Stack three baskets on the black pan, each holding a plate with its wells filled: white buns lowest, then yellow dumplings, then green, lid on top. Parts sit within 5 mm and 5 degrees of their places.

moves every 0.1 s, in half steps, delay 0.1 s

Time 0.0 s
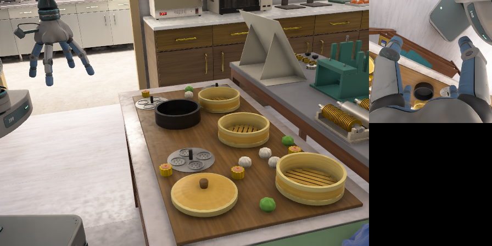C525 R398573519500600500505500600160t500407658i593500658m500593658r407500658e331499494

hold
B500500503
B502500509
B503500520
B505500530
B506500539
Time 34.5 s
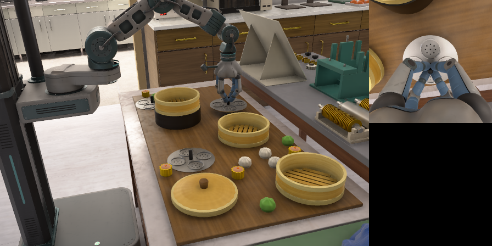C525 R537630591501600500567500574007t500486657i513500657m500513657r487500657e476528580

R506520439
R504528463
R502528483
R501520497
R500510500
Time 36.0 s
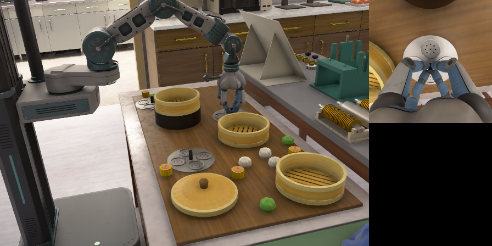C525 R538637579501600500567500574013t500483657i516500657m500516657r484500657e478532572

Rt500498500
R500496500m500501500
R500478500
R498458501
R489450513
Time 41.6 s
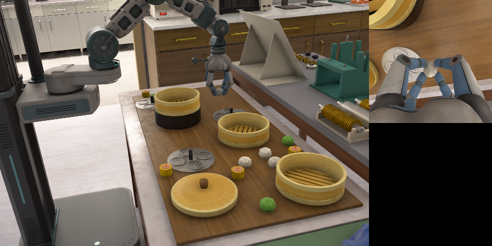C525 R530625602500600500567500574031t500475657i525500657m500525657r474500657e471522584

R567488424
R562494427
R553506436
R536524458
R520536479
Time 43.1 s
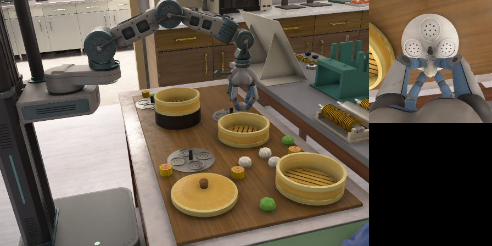C525 R549634580500600500567500574031t500475657i525500657m500525657r474500657e483541574

R500522500
hold
hold
hold
R500500500
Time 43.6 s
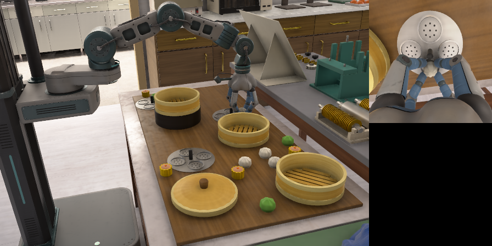C525 R549639580500600500567500574031t500475657i525500657m500525657r474500657e484543574

hold
Rt500502499i497500499m500497499r503500499
Rt500501500i499500500m500501500r499500500
Rt500498500i502500500m500502500r498500500
Rt500497500i503500500m500503500r497500500
Rt500497500
hold
R500488500i502500500m500501500
R500466500t500499500m500501500
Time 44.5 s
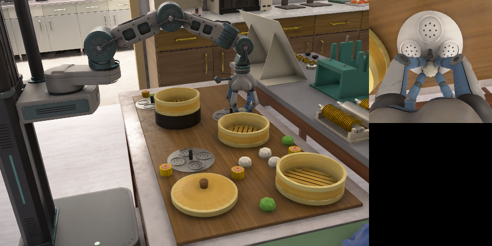C525 R549639580500600500567500574038t500471657i528500657m500529657r471500657e484543574

R500438500
R499414498
R500400500
R500398500
R500408500
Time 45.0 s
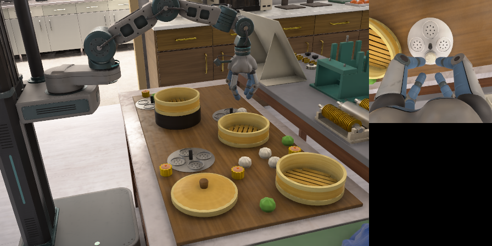C525 R549621580501600500567499574040t500470657i530500657m500529657r471500657e480535574

R500426500
R500452500
R500480500
hold
hold
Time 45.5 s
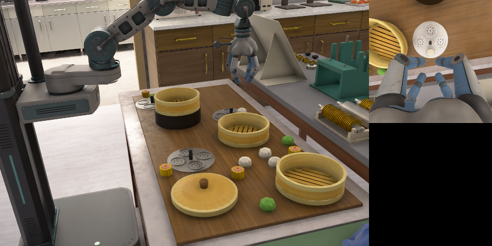C525 R549605580500600500567500574040t500470657i530500657m500529657r471500657e478530574

hold
B499500503
B497500508
B494500515
B491500521
R499498503 B489500527
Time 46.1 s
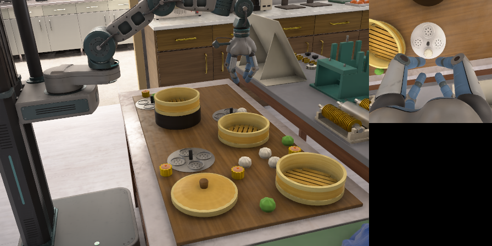C525 R548605583500600500566500575040t500470657i530500657m500529657r471500657e476530576

B487500532
R499500503 B485499537
B482499542
B480499546
B479499550
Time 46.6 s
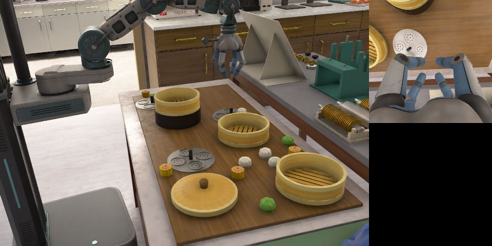C525 R537605605500600500555500583040t500470657i530500657m500529657r471500657e467530589

B477499555
R498500501 B475499560
R498498501 B473498564
B471498568
B470498570
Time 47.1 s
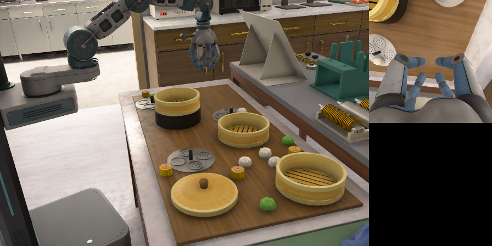C525 R512605638500600500536500593040t500470657i530500657m500529657r471500657e448530606

B469498572
R500500500 B468498576
B467497578
B466497581
B465497581
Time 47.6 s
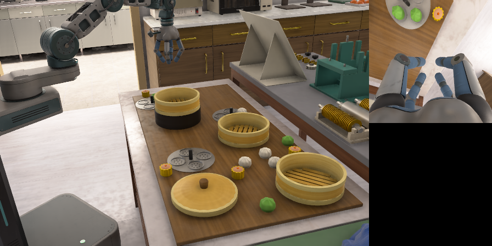C525 R470605670500600500508500600040t500470657i530500657m500529657r471500657e417530622

B465497581
B465497582
B465497582
B464497582
B465497582
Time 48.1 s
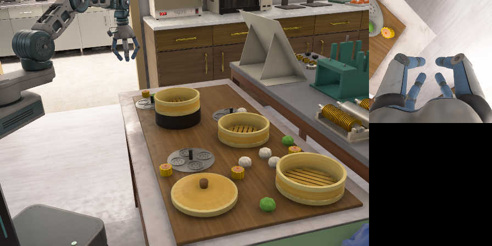C525 R414605691500600500475500597040t500470657i530500657m500529657r471500657e380530628

B465497582
B466497580
B467497578
B468497576
B468497573
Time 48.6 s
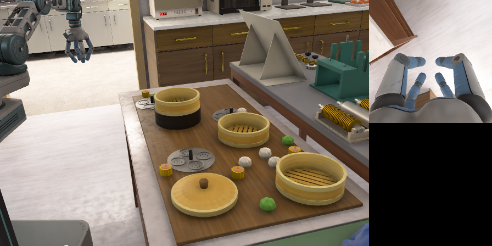C525 R356605693500600500446500584040t500470657i530500657m500529657r471500657e343530622

B470497570
B471497567
B473497563
B474498559
B476498555
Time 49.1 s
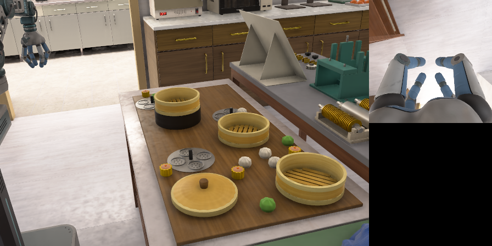C525 R311605681500600500427500568040t500470657i530500657m500529657r471500657e313530608

R503500501 B478498551
B480498547
B482498541
B484498536
R503500501 B486498531
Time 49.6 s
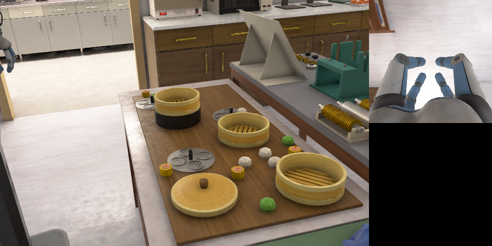C525 R275605662500600500414500550040t500470657i530500657m500529657r471500657e295530593

B489499526
B491499521
B493499516
R500500500 B496499512
hold
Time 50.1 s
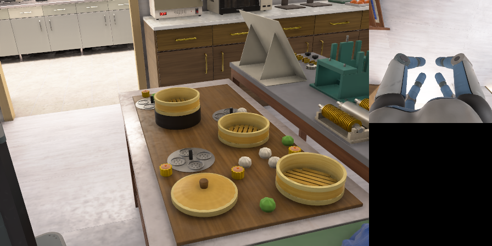C525 R261605651500600500409500542040t500470657i530500657m500529657r471500657e288530584

B499499501
B496499493
B493499482
B490499469
R505500501 B487499459
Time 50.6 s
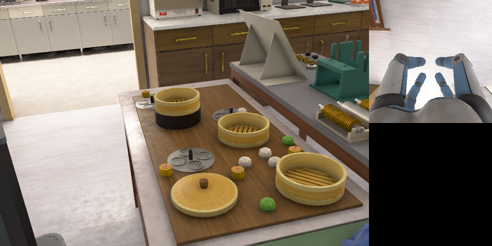C525 R262605650500600500409500542040t500470657i530500657m500529657r471500657e290530583

B484500450
R503498501 B481500440
R503500501 B478501432
R502500499 B476501425
R502500499500502500500 B474501419
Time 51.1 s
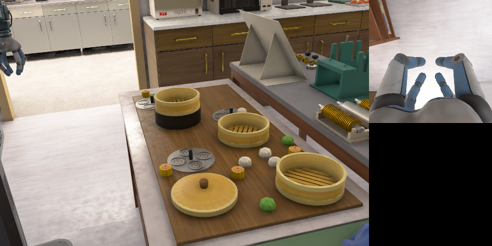C525 R299605650500600500418500557040t500470657i530500657m500529657r471500657e313530580

R503500501 B472502414
B471502409
B471503407
B470503408
B469503409
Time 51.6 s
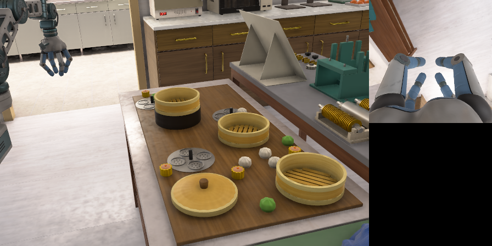C525 R356605637500600500438500579040t500470657i530500657m500529657r471500657e349530566

B470503412
B471504413
B472504418
B473503425
B475503432
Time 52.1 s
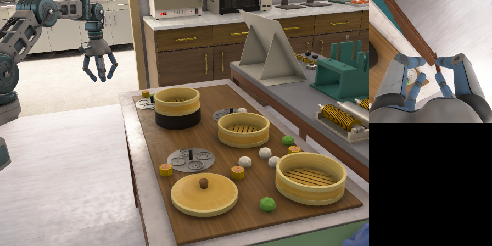C525 R406605610500600500463500593040t500470657i530500657m500529657r471500657e382530540

R495500503 B478503438
B480503445
B483502455
B486502464
R498500504 B489502473
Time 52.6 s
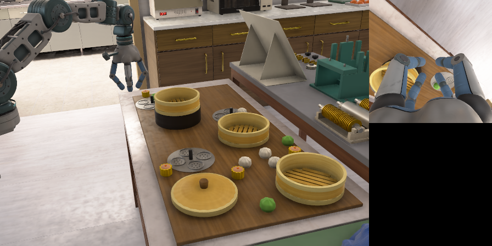C525 R442605573500600500488500599040t500470657i530500657m500529657r471500657e400530516

B492502480
R498500501500498500500 B496502489
R497500502 B500502495
B506502492
B513502481
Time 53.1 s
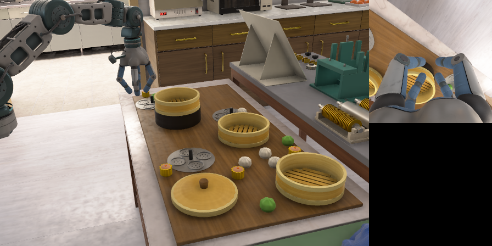C525 R450605563500600500494500600040t500470657i530500657m500529657r471500657e404530508

R504502500 B521501466
B528500451
R505502497500502500500 B535499440
B540499432
R502500499 B545498425
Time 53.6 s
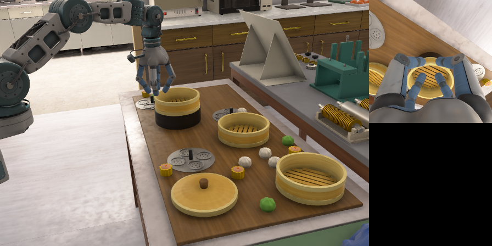C525 R472605559500600500506500600040t500470657i530500657m500529657r471500657e420530510

B548497419
R503500498 B551496415
B553495414
B553495415
B552495419
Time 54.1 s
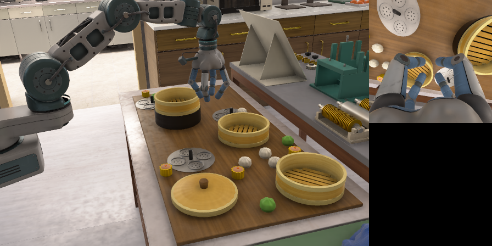C525 R520605535500600500533500594040t500470657i530500657m500529657r471500657e456530502

B550495424
B547495429
B543496437
B537496447
B531497457
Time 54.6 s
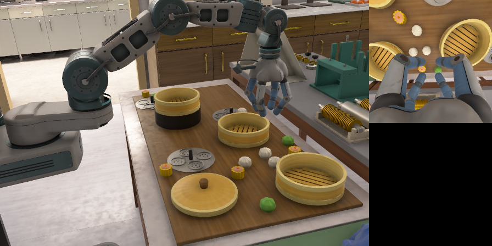C525 R560605499500600500558500581040t500470657i530500657m500529657r471500657e489530485

R498498501 B524497468
R498498504 B516498480
B508498491
R498498504
R499500503
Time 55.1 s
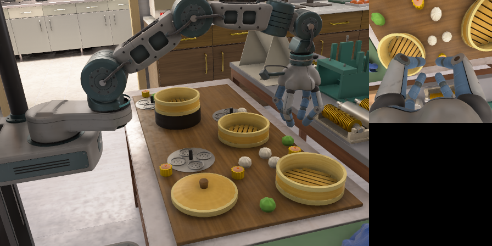C525 R573605482500600500567500574040t500470657i530500657m500529657r471500657e502530475

hold
hold
R489508481500496500500t500498500i502500500m500503500r497500500 B500500500
R477516460500492500500
R464524438500488500500t500498500
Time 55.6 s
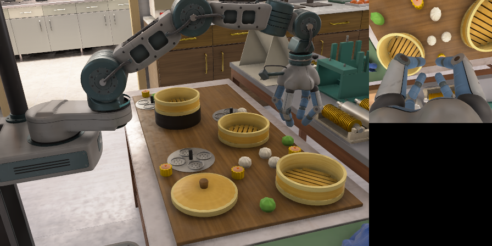C525 R572606482500600500566500575041t500470657i530500657m500530657r470500657e501529475

R457530426500484500500m500501500
R453532419500482500500
R451534415500482500500
R451534415500482500500
R452534417500482500500
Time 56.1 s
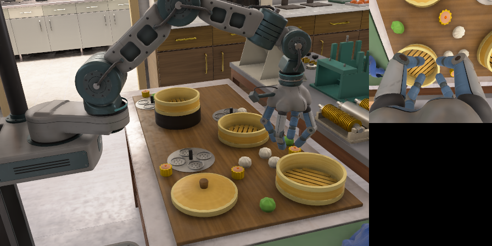C525 R561614462501600500555500584045t500468657i532500657m500532657r468500657e494520463

R452534417499482503500
R452536417499484503500
R455538422500484500500
R460542431500486500500
R472546452500490500500
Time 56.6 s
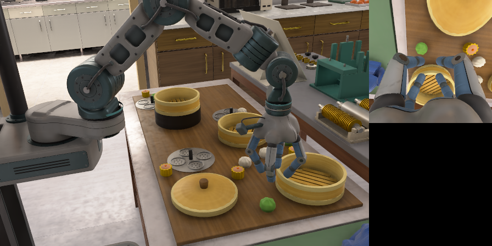C525 R548623440500600500540500591045t500468657i532500657m500532657r468500657e489518450

R484544472
R491528489
hold
R500500500
hold
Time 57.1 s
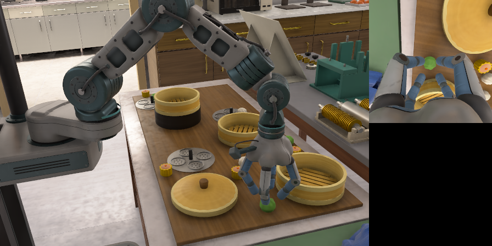C525 R544632433500600500536500593045t500468657i532500657m500532657r468500657e490520445

R500500500500498500500
hold
hold
R500514500
R500530500
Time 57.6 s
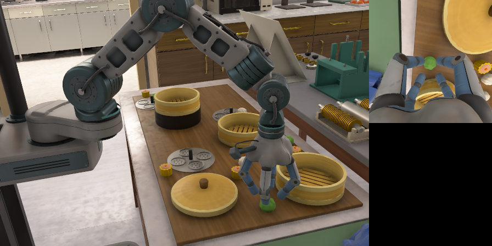C525 R544632433500600500535500594045t500468657i532500657m500532657r468500657e490520445

R502538499
R502536499497500499500
R500522500
hold
hold
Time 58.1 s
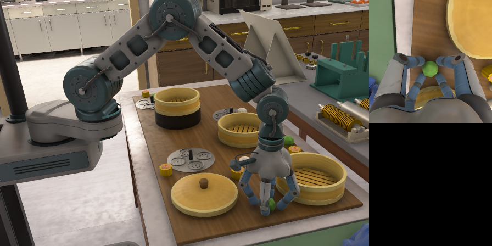C525 R544640433500600499535501594045t500468657i532500657m500532657r468500657e493525445

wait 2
Rt500512500i488500500m500488500r511500500
hold
Rt500512500i488500500m500488500r511500500
Rt500502499i498500499m500497498r502500499
Rt500504496i493500495m500492495r507500496
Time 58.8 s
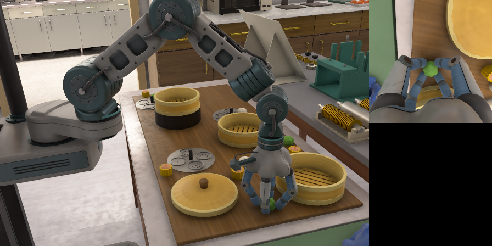C525 R544639433500600499535501593033t500475659i526500659m500527660r473500659e493524445

Rt500505496i491500494m500491494r508500495
R500494500i492500496m500491496
R500480500
R494466510r507500497
R484454528500502500500
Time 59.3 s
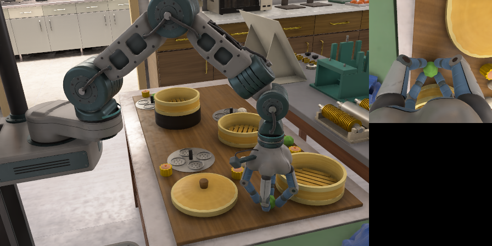C525 R544637433500600499536501593032t500475657i525500657m500526657r474500657e493523445

R472454556
R461466581501504502500
R453478594501506502500
R449480599501506502500
R449480599500504500500
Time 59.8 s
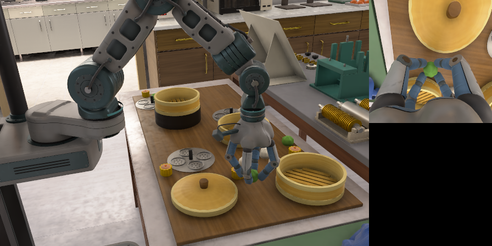C525 R535628451500600499539500592032t500475657i525500657m500526657r474500657e485513454

R448480598500504500500
R449480599501506502500
R449480599501506502500
R451480598501504502500
R450480597501504502500
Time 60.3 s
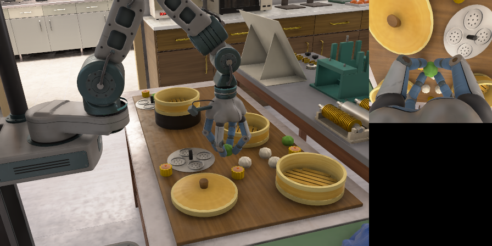C525 R521623478501600499543500590032t500475657i525500657m500526657r474500657e474505469

R451480598501504502500
R449480599501506502500
R449480599
R450480597500504500500
R451480598500506500500
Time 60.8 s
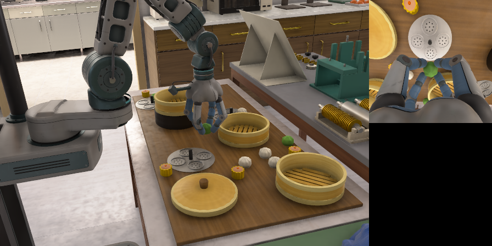C525 R508617504500600500547500588032t500475657i525500657m500526657r474500657e463500481

R449480599
R449480599501504502500
R451480598501506502500
R451480598500506500500
R451480598500504500500
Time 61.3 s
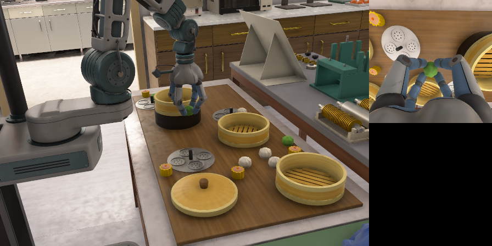C525 R494612530500600499552500585032t500475657i525500657m500526657r474500657e455499493

R449482599501504502500e486502543
R449486599501504502500
R451490598502506499500
R449496599502506499500
R449500599
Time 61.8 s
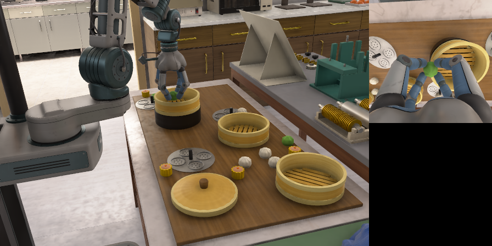C525 R481608557501600500556500583032t500475657i525500657m500526657r474500657e450500506

R449500599501504502500
R450500601500506500500
R449500599500506500500
R449502599502504499500
R451504598503504501500
